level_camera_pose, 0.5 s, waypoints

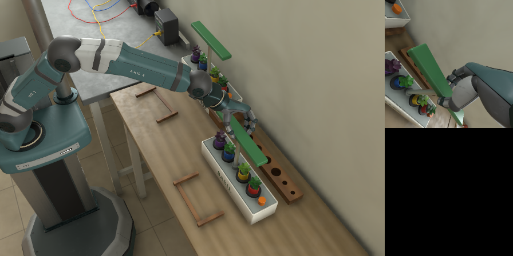R 152 900 749, 18 91 -38, 90 0 44, 33, tips 16 22 124, 24 69 125, 5 70 125. Base. Camera 1154, 0 76 65, 100 0 0
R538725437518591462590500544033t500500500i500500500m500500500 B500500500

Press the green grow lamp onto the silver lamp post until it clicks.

R538724437518591462589501545034t500498500i501502500m500502500
